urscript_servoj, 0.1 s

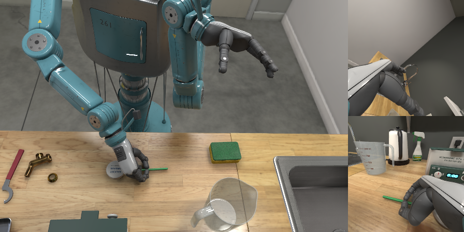R joints 73 -10 -93 55 51 -27 77, 526 237 904, -16 61 -78, 96 28 3, 0, tips 17 36 106, 19 53 108, 6 44 67. L joints 55 11 -8 143 119 113 -88, 412 409 1312, 90 43 -4, 43 -89 13, 96, tips 15 12 123, 21 -106 124, 4 -106 125. Torso joints 325. Camera 850 323 1706, -57 -6 -82, -25 96 10
servoj([1.2820, -0.1712, -1.6150, 0.9517, 0.8836, -0.4771, 1.3398]) # right
rq_move(255) # right
set_thumb([0.017, 0.036, 0.106]) # right
set_index([0.019, 0.053, 0.108]) # right
set_middle([0.006, 0.044, 0.067]) # right
servoj([0.9539, 0.1958, -0.1370, 2.4881, 2.0709, 1.9740, -1.5372]) # left
rq_move(0) # left
set_thumb([0.015, 0.012, 0.123]) # left
set_index([0.021, -0.106, 0.124]) # left
set_middle([0.004, -0.106, 0.125]) # left
set_torso([0.325])

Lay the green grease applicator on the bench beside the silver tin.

servoj([1.2695, -0.1777, -1.6169, 0.9342, 0.8746, -0.4660, 1.3380]) # right
set_thumb([0.018, 0.038, 0.105]) # right
set_index([0.020, 0.049, 0.106]) # right
set_middle([0.006, 0.045, 0.065]) # right
